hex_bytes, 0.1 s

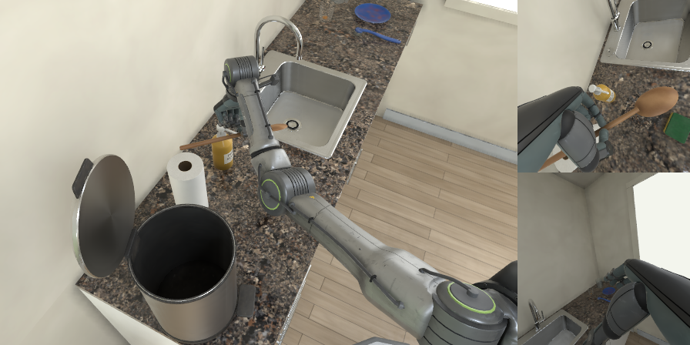R 880 558 971, -71 60 36, 18 -35 92, 114, tips 18 -13 147, 25 124 148, 5 125 149, -15 125 145, -33 123 122. L -21 868 795, 14 89 -43, 41 -45 -79, 0, tips 21 -43 127, 22 -65 130, 8 -54 75, -12 -51 67, -26 -50 61. Camera 1164, 3 80 60, 100 -4 0

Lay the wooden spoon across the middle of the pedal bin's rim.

8008008008008008000008008008008008008008008008008008008008008008006EA8817BE8237CE8B1FEA800800800800800800800800800800800800800800800
